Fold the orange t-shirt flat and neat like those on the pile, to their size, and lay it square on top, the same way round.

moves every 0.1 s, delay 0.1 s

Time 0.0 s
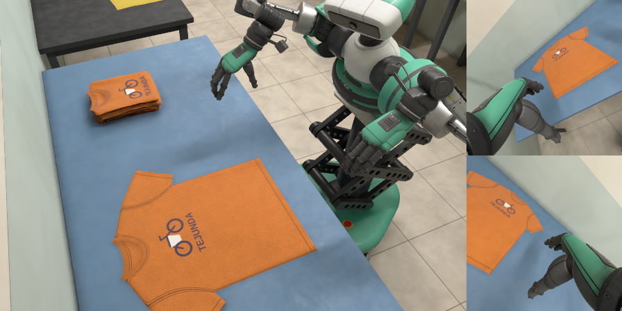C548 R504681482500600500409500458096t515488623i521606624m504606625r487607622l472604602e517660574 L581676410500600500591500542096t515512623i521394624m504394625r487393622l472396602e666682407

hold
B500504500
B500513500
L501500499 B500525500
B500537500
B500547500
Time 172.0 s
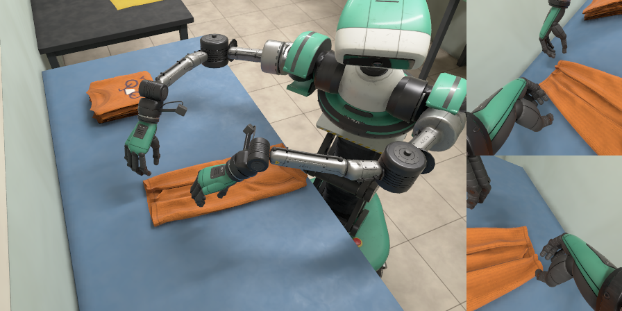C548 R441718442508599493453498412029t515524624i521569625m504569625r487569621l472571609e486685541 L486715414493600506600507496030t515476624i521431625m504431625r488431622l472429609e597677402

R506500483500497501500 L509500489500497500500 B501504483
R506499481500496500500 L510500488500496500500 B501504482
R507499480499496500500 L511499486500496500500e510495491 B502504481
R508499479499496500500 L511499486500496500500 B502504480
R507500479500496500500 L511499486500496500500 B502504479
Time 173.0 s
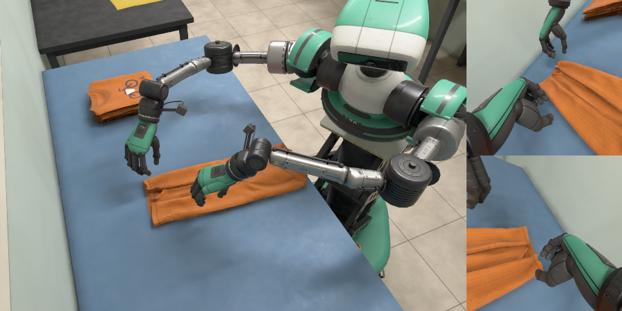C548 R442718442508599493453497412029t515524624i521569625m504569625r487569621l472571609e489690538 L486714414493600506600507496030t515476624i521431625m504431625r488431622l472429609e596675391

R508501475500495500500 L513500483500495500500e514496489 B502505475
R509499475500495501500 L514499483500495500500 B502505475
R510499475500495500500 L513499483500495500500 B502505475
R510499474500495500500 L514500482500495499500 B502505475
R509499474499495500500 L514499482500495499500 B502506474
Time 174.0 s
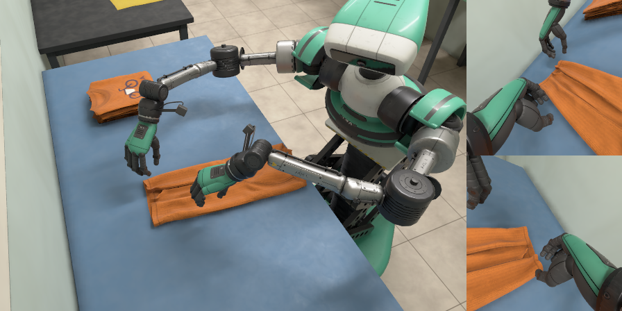C548 R441718442507599493453497412029t515524624i521569625m504569625r487569622l472571609e495691533 L486715414493600506600507496030t515476624i521431625m504431625r488431622l472429609e593674378

R509500474500495500500 L514500482500495499500 B502505475
R508500475500495500500 L513500483500495499500 B501505475
R509500476500496500500 L513500484500496500500 B502505476
R509499477500496500500 L513499485500496500500 B502505477
R508499477500495500500 L512499485500496500500 B502505477
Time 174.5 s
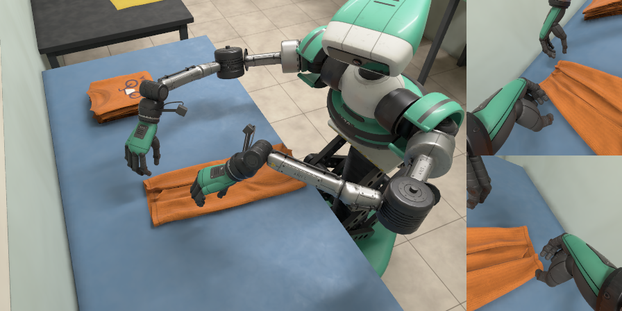C548 R442718442508599493453498412029t515524624i521569625m504569625r487569621l472571609e498691531 L486715414493600506600507496030t515476624i521431625m504431625r488431622l472429609e590674373

R507500477500495500500 L512500484500495500500 B501505478
R507499478499496501500 L512500485500495500500e513497493 B501505479
R508499479499496501500 L511499486500496500500e514496493 B502504479
R508500481500496500500 L511499487500497500500 B502504480
R506501482500496500500 L510500487500496499500 B501504481
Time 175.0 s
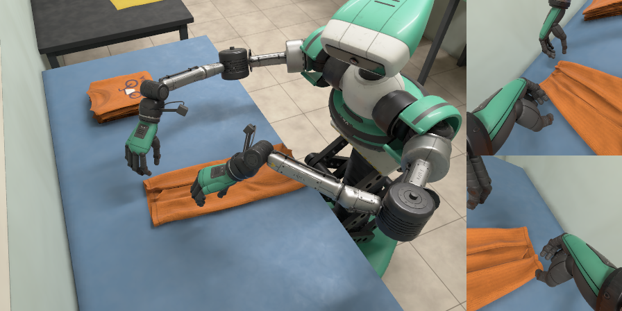C548 R442718442507599493453497412029t515524624i521569625m504569625r487569622l472571609e502690528 L486714414493600506600507496030t515476624i521431625m504431625r488431622l472429609e588673368

R506500481500497500500 L509500488500496499500 B501504482
R506498482500497500500 L509499488500497500500 B501503483
R505498485500497500500 L509499489500497500500 B501503484
R505500486500497500500 L508500490500497500500 B501503485
R505499486500497500500e501496490 L507499491500497500500 B502503486
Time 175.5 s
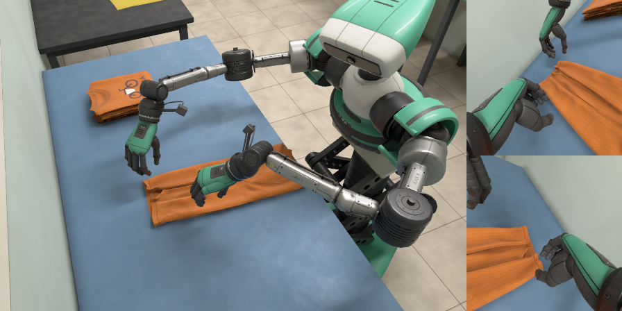C548 R442718442508599493453498412029t515524624i521569625m504569625r487569621l472571609e505689525 L486715414494600506600506496030t515476624i521431625m504431625r488431622l472429609e586673365

R505500487500498500500e500496491 L507499491500498500500 B501503488
R504500489500498500500e501497492 L506500492500498500500 B501502489
R503499491500498501500 L506499494500498500500 B501502490
R503498492 L505499495 B501502491
R502500493500499500500 L503500495500499500500 B500502493
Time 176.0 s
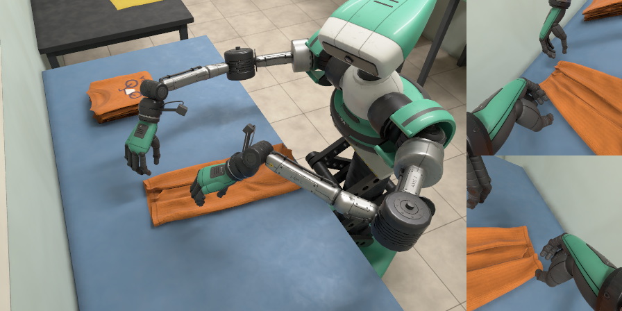C548 R441718442507600493453497412029t515524624i521569625m504569625r487569621l472571609e507688524 L486714414493600506600507496030t515476624i521431625m504431625r488431622l472429609e585674363

R502500494500499500500 L503500496500499500500 B500501495
R502499495500499500500 L503500497 B500501496
R502499497 L502499499500499500500 B500501497
L501499499 B500500498
hold
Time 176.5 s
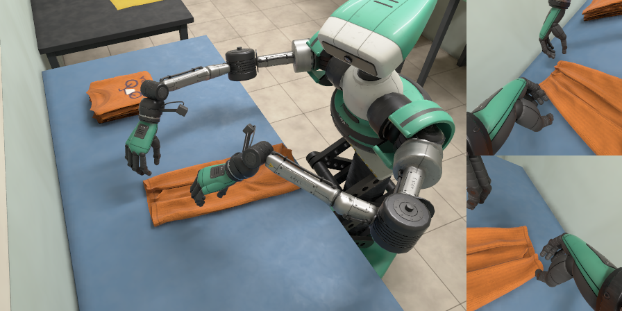C548 R442718442507600493452498412029t515524624i521569625m504569625r487569621l472571609e508687523 L486715414493600507600507496030t515476624i521431625m504431625r488431622l472429609e585674362

hold
R500500500
hold
R500500500500499500500
hold
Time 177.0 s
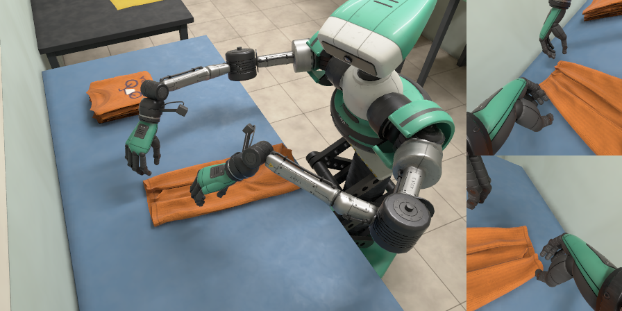C548 R442718442507600493452498412029t515524624i521569625m504569625r487569621l472571609e508687523 L486714414493600507600507496030t515476624i521431625m504431625r488431622l472429609e585674362

hold
R501499500
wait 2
R500500500500501500500 L496500500
R500500500500502500500 L492500499501500499500
R500500500500503499500 L488501499
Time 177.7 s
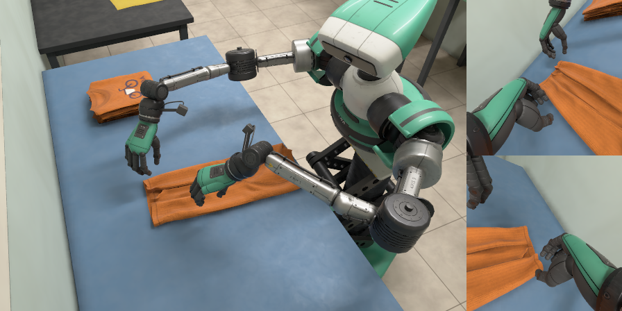C548 R442718442507600493453498412029t515524624i521569625m504569625r487569621l472571609e508687523 L486714414493600507600507496030t515476624i521431625m504431625r488431622l472429609e584674362

R500500500500504499500 L485502498501500498500
R500501500501505499500 L483503498501500498500
R500502500501506499500 L482504498501499498500
R499502500500506498500 L480505498501499498500
R499503500500506498500 L479506498
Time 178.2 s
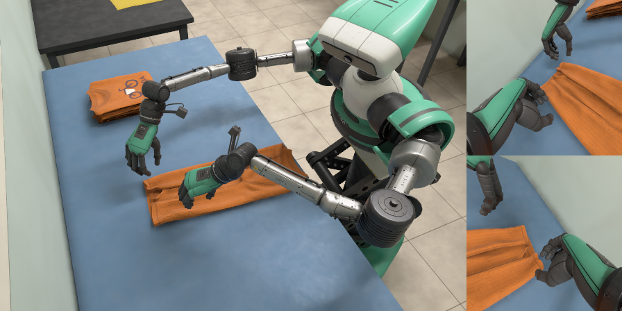C548 R442719442509599494446499416029t515524624i521569625m504569625r487569621l472571609e508687523 L477716414497600509600503496030t515476624i521431625m504431625r488431622l472429609e578675366

R499505500501507499500 L478507498501500498500
R500506500501507499500 L477508497502500498500
R500506500501507498500 L477509497502500498500
R499506500501507498500 L477510497501499498500e481502517
R499508499501508498500 L477511497501499498500
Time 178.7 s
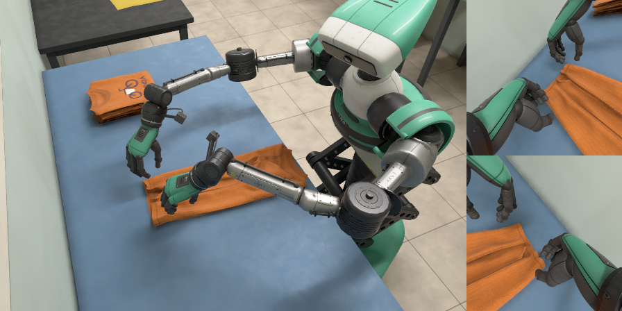C548 R441722442511599493437502423029t515524624i521569625m504569625r487569621l472571609e508688524 L467719413501599511600499497030t515476624i521431625m504431625r488431622l472429609e568677373

R499510499501509498500 L476510497501499499500
R499512499501508498500 L478513498501500499500
R499513499500507499500 L480514498501500499500
R499514500 L485515498501500499500
R500513500500502500500 L490514498
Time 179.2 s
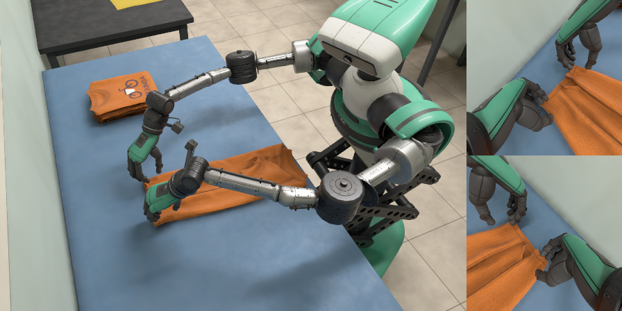C548 R440728441514599493425505434029t515524624i521569625m504569625r487569622l472571609e508690523 L454727412505599514600495497030t515476624i521431625m504431625r488431622l472429609e558681384

R501512500 L496514499500499500500
R501511500 L498513499
R500509500 L499512499500500500500
R500508500 L500510500
L500505500
